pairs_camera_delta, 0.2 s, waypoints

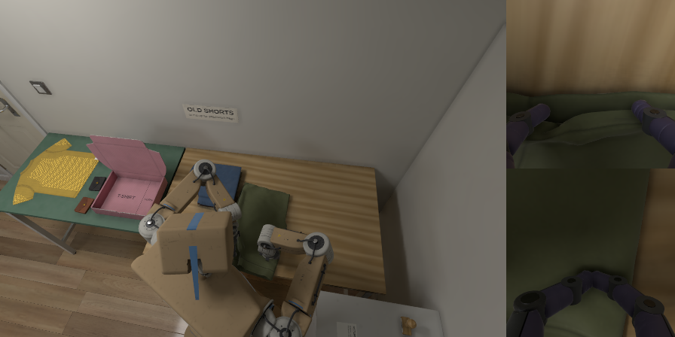R 81 418 1339, 9 46 88, 96 18 -19, 0, tips 0 -4 144, 0 6 145. L -90 368 1370, 5 60 80, -8 -79 60, 80, tips 0 49 146, 0 -48 146. Base. Camera 2144, -5 -60 -80

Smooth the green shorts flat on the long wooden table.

R: position x=+0 y=+0 z=+0 grip=+1 thumb thumb_x=+0 thumb_y=+27 thumb_z=-18 index index_x=+0 index_y=-40 index_z=-31 | L: position x=+1 y=+5 z=+8 rotation rx=+0.0 ry=-0.4 rz=-0.6 grip=+1 thumb thumb_x=+0 thumb_y=+0 thumb_z=+0 index index_x=+0 index_y=+0 index_z=+0 | base forward=+0 left=+0 turn_left=+0.0
